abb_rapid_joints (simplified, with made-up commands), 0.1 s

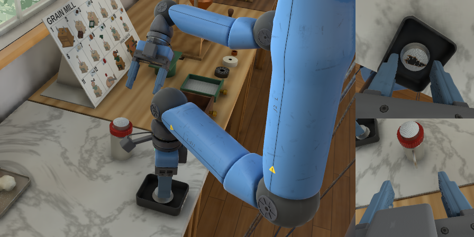R joints -2 27 62 44 -99 -101, 551 -49 139, -19 68 -70, 97 26 0, 70. L joints -17 -15 109 0 -94 -124, 331 137 52, 0 0 -100, 62 -79 0, 50. Torso joints 746. Base. Camera -93 748 783, 44 -68 -59, -81 -59 7
T_ROB_R: MoveAbsJ [-1.6,26.7,61.9,44.2,-98.5,-100.6], v10, fine, tool0;
T_ROB_R: g_MoveTo 69.9;
T_ROB_L: MoveAbsJ [-17.5,-14.9,108.9,-0.2,-93.9,-124.2], v10, fine, tool0;
T_ROB_L: g_MoveTo 49.7;
Set_torso [745.8];
Set_base [0.0,0.0,0.0];

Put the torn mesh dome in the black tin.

T_ROB_L: MoveAbsJ [-17.5,-14.7,115.8,-0.2,-101.1,-124.3], v300, fine, tool0;
T_ROB_L: g_MoveTo 67.7;
Set_base [-0.1,-0.1,0.0];
